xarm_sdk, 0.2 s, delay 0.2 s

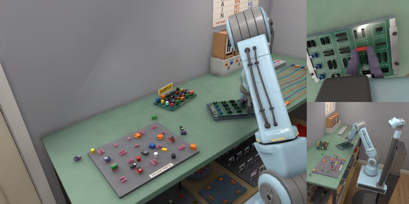R 466 -364 41, 42 -27 -86, -53 -85 1, 18. Base. Camera -110 469 577, 75 -47 -47, -57 -82 -8
arm.set_servo_cartesian([465.7, -363.5, 41.2, 179.4, -30.2, -31.9])
arm.set_gripper_position(211)
base.move(0.0, 0.0, 0.0)

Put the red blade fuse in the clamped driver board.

arm.set_servo_cartesian([466.4, -362.8, 36.8, 179.7, -29.6, -31.9])
arm.set_gripper_position(0)
base.move(0.0, -0.1, 0.0)
